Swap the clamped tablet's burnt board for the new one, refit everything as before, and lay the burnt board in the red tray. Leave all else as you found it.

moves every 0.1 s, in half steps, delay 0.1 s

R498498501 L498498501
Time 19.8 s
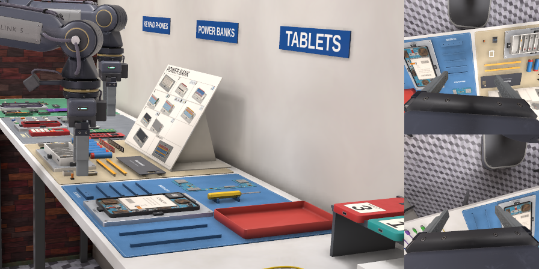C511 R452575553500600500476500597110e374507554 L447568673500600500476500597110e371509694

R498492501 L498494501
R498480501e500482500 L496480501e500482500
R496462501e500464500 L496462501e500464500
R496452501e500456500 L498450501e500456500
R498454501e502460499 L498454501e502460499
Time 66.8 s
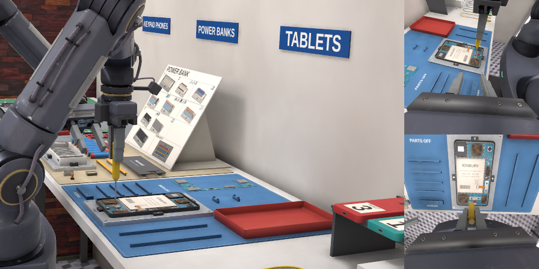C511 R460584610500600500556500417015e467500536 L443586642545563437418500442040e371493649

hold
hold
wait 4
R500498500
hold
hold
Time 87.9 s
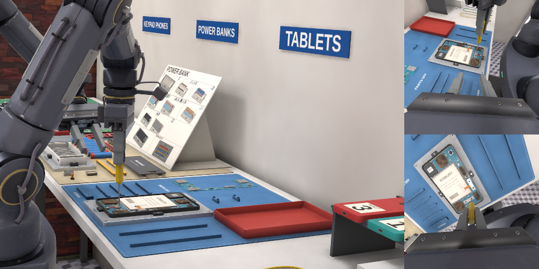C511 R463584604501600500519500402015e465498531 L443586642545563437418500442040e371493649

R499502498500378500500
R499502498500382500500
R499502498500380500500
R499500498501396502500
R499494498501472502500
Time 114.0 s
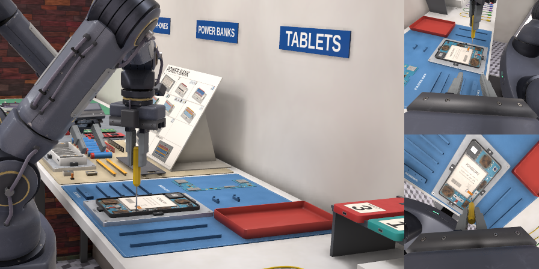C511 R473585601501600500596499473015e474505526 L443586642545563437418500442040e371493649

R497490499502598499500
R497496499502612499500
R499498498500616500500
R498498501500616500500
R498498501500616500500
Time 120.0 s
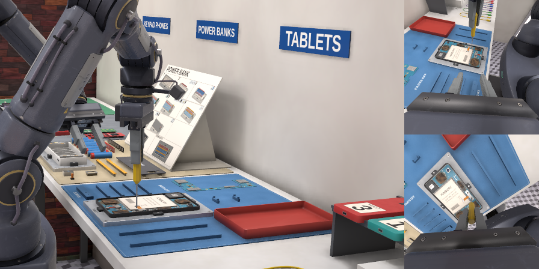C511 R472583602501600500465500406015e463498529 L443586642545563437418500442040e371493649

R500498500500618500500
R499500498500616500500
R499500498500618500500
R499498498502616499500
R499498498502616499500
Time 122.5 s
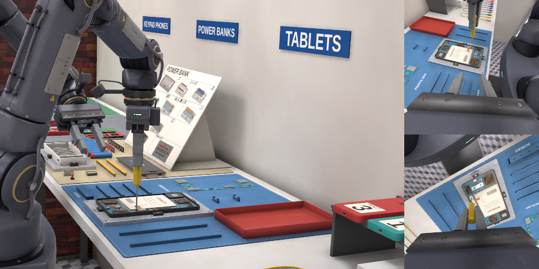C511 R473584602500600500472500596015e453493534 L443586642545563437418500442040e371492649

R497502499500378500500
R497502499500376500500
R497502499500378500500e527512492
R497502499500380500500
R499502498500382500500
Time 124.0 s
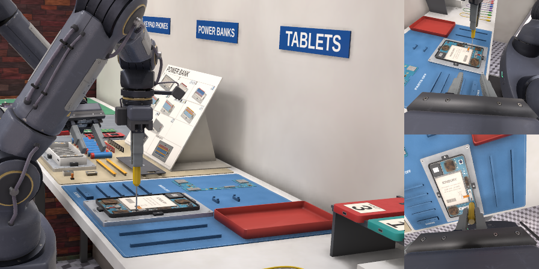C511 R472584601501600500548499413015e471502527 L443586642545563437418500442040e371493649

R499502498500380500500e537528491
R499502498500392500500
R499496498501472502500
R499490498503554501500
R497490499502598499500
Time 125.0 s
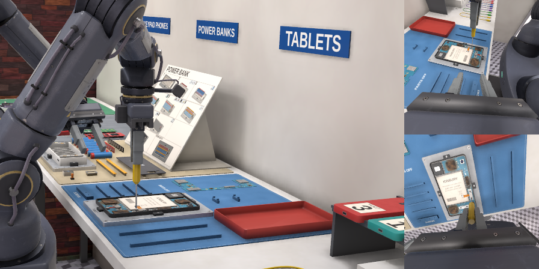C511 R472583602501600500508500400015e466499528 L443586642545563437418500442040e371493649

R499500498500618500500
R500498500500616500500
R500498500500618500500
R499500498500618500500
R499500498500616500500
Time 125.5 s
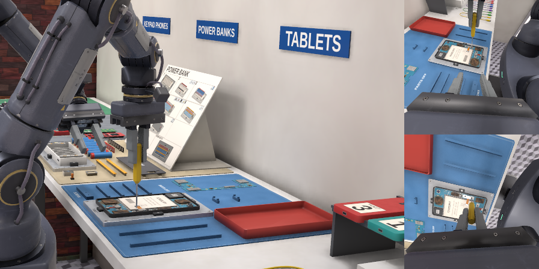C511 R473583602500600499408500460015e460496530 L443586642545563437418500442040e371493649

R499498498500616500500
R499498498500620500500
R499498498500616500500
R501498497500616500500
R499498498500616500500
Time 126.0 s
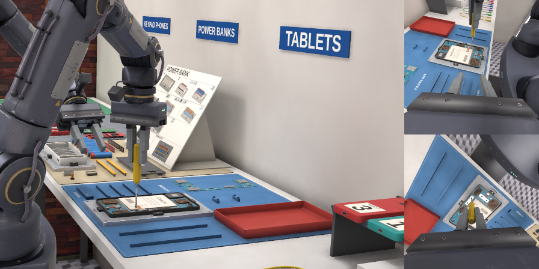C511 R473583602500600499416500555015e455494532 L443586642545563437418500442040e371493649

R499500496500620500500
R499500496500612500500
R499498498502566499500
R499498498499522498500
R499498496500504500500
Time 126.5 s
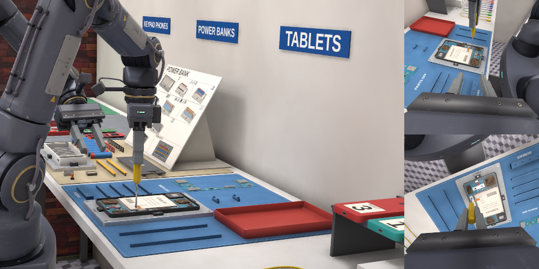C511 R473583602500600500487500599015e452492533 L443586642545563437418500442040e371493649

hold
hold
R497500499500530500500
R497502499499560498500
R497504499499568498500
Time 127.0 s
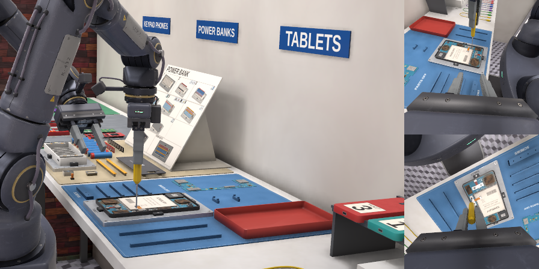C511 R473583602499600500504500600015e451492534 L443586642545563437418500442040e371493649

R499504498500564500500
R499504498500540500500
R499506498502506499500
R497504499502456499500
R499504498500412500500
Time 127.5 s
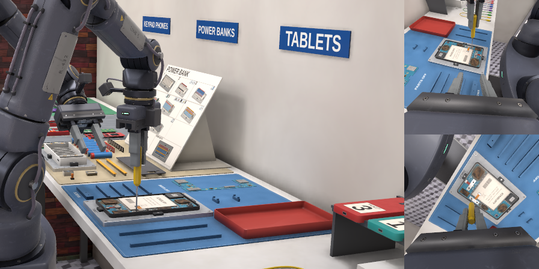C511 R473584602500600500534500594015e450492535 L443586642545563437418500442040e371493649

R499504498500392500500
R498504501500388500500
R497504499500388500500
R497504499500386500500
R497504499500386500500e527510492
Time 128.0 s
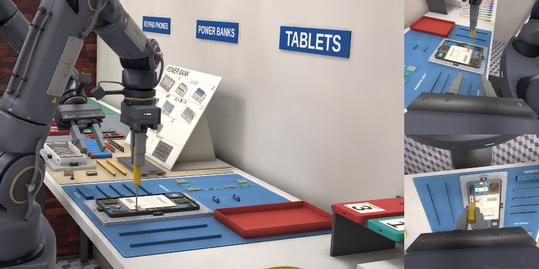C511 R473584602500600499432501573015e455494533 L443586642545563437418500442040e371493649

R499504498500388500500
R499504498500388500500
R499504498500388500500
R499504498500388500500
R497504499500388500500
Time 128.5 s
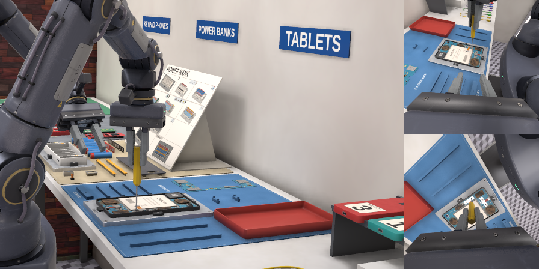C511 R473584602500600499401500489015e461496531 L443586642545563437418500442040e371492649

R497504499500390500500
R497504499500386500500
R499504496500386500500
R499504496500388500500
R499504496500388500500
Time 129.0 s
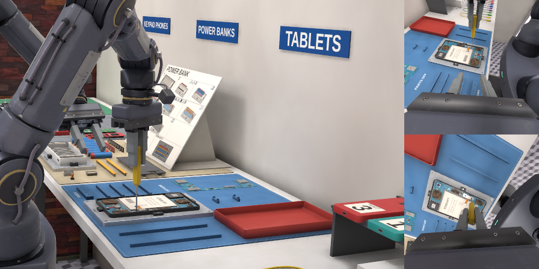C511 R472584602501600499459500409015e466499529 L443586642545563437418500442040e371492649

R499504496500388500500
R499504496500388500500
R499502498500396500500
R499496498500436500500
R499490498500474500500
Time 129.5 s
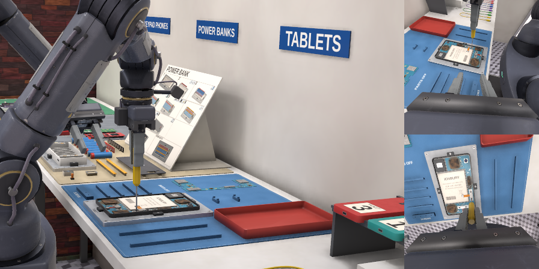C511 R472584602501600500552499415015e471502527 L443586642545563437418500442040e371493649

R499490498
hold
hold
hold
R499496498500548500500
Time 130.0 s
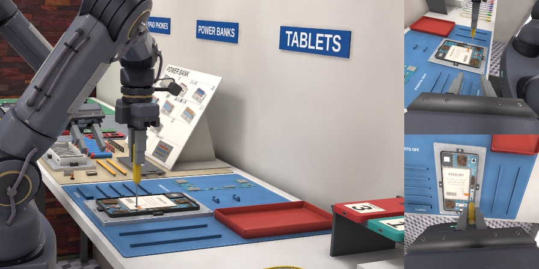C511 R473583602501600500557499418015e471502526 L443586642545563437418500442040e371492649

R500494500500594500500
R503494503500610500500
R506496504502612499500
R508496504502614499500
R510496503500612500500
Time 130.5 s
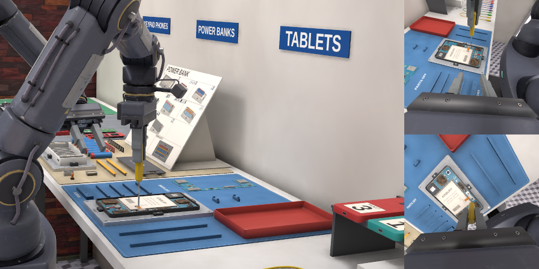C511 R474582603501600500463500407015e465498529 L443586642545563437418500442040e371492649

R510498505500614500500
R510500505500614500500
R510500503502612499500
R510502503502612499500
R510502503500612500500
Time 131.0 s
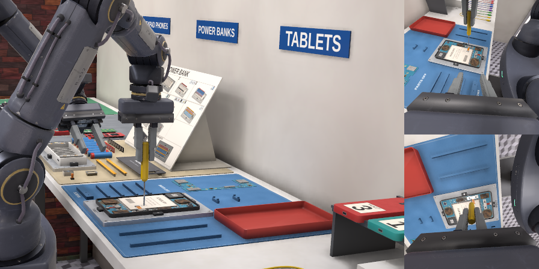C511 R477582604500600500401500489015e461496533 L443586642545563437418500442040e371492649

R509504501500612500500
R504504500500612500500e491496510
R502502499500604500500
R502502499500566500500
R499500498502524499500
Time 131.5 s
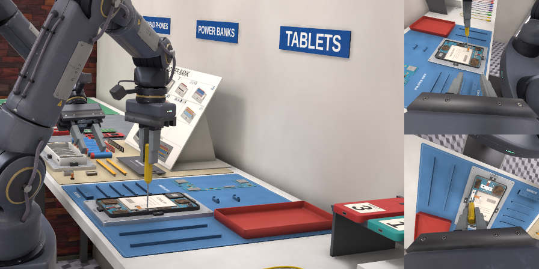C511 R479584605500600499431500572015e458495536 L443586642545563437418500442040e371492649

hold
R499498496500500500500
hold
hold
R499502498500542500500
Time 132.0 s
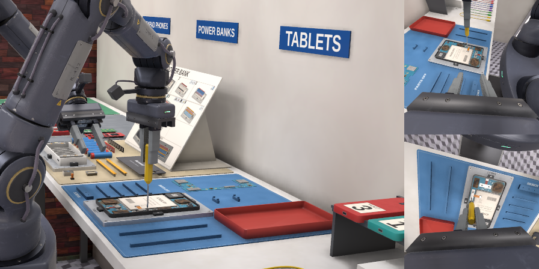C511 R479584605500600499432500573015e458495535 L443586642545563437418500442040e371492649

R499506498500576500500
R499508498500554500500
R499510498
R499510498500490500500
R499510498499470498500
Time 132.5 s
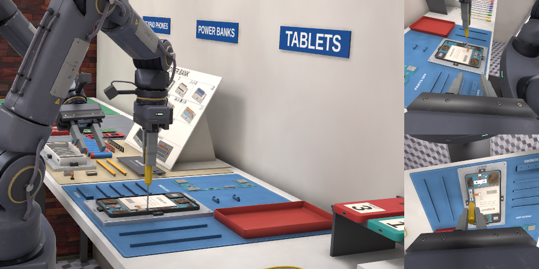C511 R479584605499600499457500590015e457494537 L443586642545563437418500442040e372492649

R499510498500448500500
R499510498500426500500
R499510498500408500500
R499510498500396500500
R499510498500390500500
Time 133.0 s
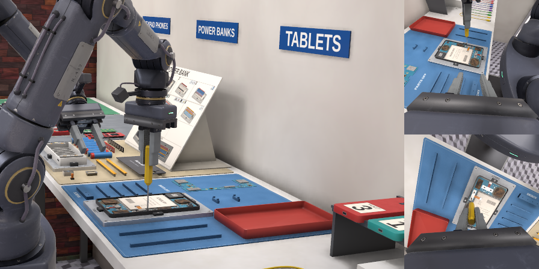C511 R479584605500600499410500543015e460496535 L442586642545563437418500442040e371492649

R497510499500386500500
R497508499500390500500
R499508496502390499500
R499508496502386499500
R499508496500388500500
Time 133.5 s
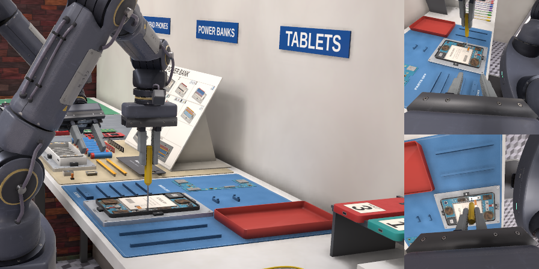C511 R478584605501600499417500444015e465498533 L443586642545563437418500442040e371492649

R499506498500388500500
R499506498500388500500e530518489
R499506498500386500500
R499506496500386500500
R499506496500386500500
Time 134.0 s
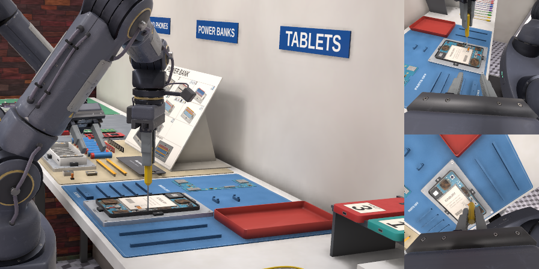C511 R478585604501600499506499400015e472503530 L443586642545563437418500442040e371492649

R499502496500388500500
R501502497500388500500
R501502497500390500500
R501504497500388500500
R501502497500404500500
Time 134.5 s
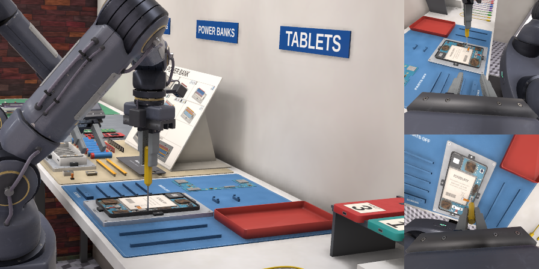C511 R478585604501600500589499455015e479508528 L443586642545563437418500442040e371492649

R499496498500478500500
R499490498502556499500
R497490499501600497500
R497494499499612498500
R497498499500618500500
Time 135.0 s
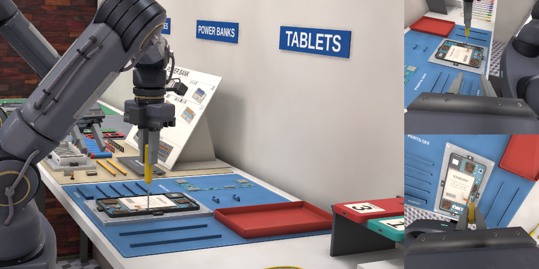C511 R478584604501600500560499420015e474505529 L443586642545563437418500442040e371492649

R497498499502616499500
R498498501502618499500
R498498501500618500500e482490509
R500500500500618500500
R499498498500618500500
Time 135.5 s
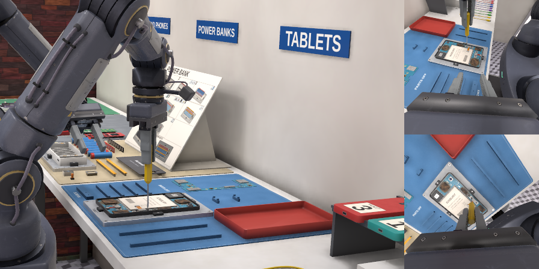C511 R478584605501600499454500411015e468501531 L443586642545563437418500442040e371493649

R499498498502618499500
R499498498502618499500
R500498500500616500500
R500498500500614500500
R501500497500616500500
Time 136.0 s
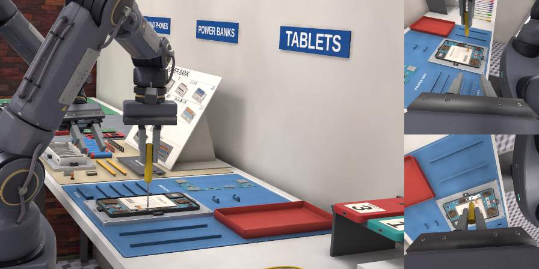C511 R479583605500600499400500501015e462497534 L443586642545563437418500442040e371493649

R500500496500618500500
R499498498500616500500
R499498498502616499500
R499500498502616499500
R499500496500610500500
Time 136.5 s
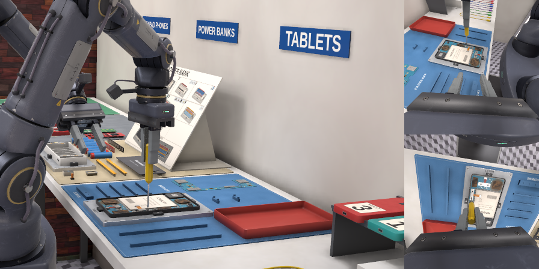C511 R479584604500600500467500594015e456495536 L443586642545563437418500442040e371493649

R499498496500568500500
hold
hold
R499498498500500500500
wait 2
R499502498499530498500
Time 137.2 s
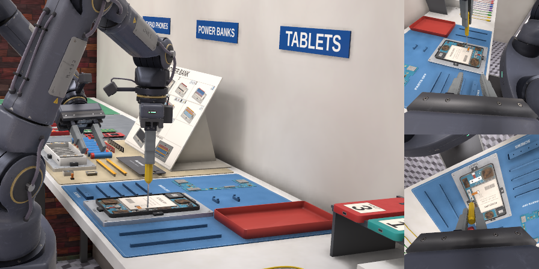C511 R479583604499600500487500599015e455494537 L443586642545563437418500442040e371493649

R499504498499560498500
R497502499502570499500
R497502497502566499500
R499504496500540500500
R499506498500506500500
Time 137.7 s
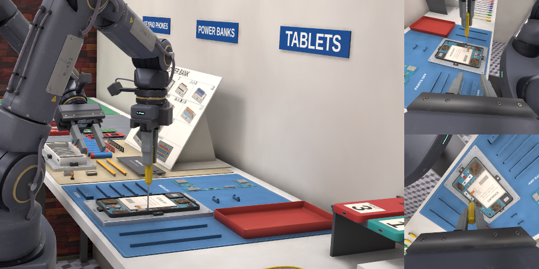C511 R479584604500600500538500593015e452493538 L443586642545563437418500442040e371493649

R499504498500452500500
R497504499500404500500
R500504500500384500500
R498504501500382500500
R497504499500380500500
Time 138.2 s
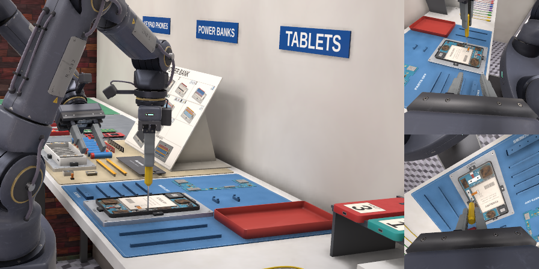C511 R479585604500600499472501596015e456495537 L443586642545563437418500442040e371493649

R497504499500380500500
R499504498500380500500
R499504498500378500500e530512489
R499504498500380500500
R499504498500380500500
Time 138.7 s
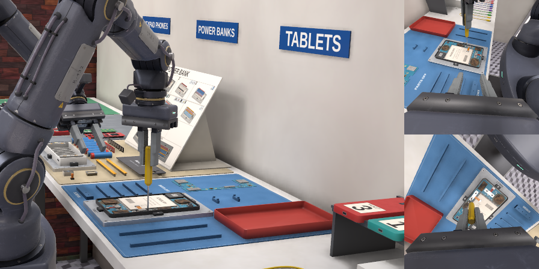C511 R479585605501600499401501516015e463497534 L443586642545563437418500442040e371492649

R499504498500382500500
R499504498500378500500
R499504498500378500500
R499504496500378500500
R499504496500378500500
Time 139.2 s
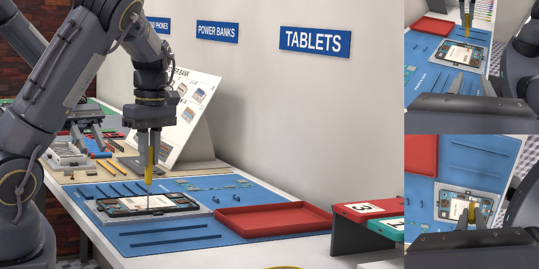C511 R479585605500600499441500419015e468501532 L443586642545563437418500442040e371492649

R499504496500378500500
R499504496500380500500
R499504496500380500500
R499504498500382500500
R499504498500380500500e534528489
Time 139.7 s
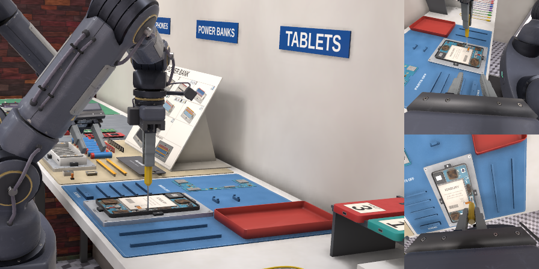C511 R478585604501600500548499412015e475505529 L443586642545563437418500442040e371492649

R499504498500380500500
R501502497500394500500
R499496498502474499500
R499490498502556499500
R497490499502598499500
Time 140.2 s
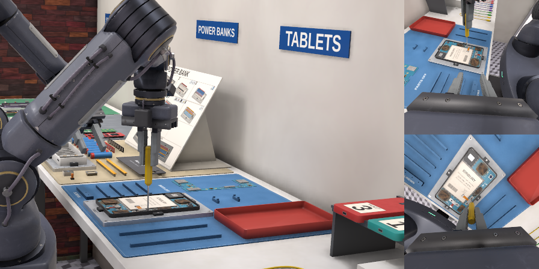C511 R479584604501600500587500450015e478508528 L443586642545563437418500442040e371493649

R497496499500612500500
R497498499500618500500
R499498498500618500500
R499498498502620499500
R500498500501616497500
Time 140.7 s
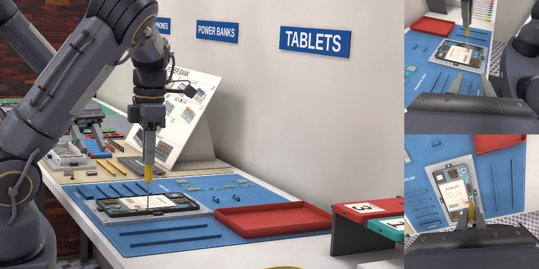C511 R479584604501600500506500400015e470502530 L443586642545563437418500442040e371493649

R498498501500616500500
R497498499500616500500
R499498498500618500500
R499500498500618500500
R499500498502620499500
